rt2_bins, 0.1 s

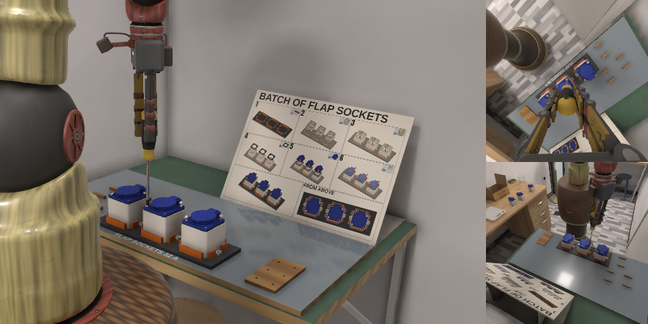R 509 275 250, 0 0 -100, 61 79 0, 31. Camera -309 -507 559, 79 53 -31, 57 -82 5

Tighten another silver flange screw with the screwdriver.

0 128 128 128 128 128 126 213
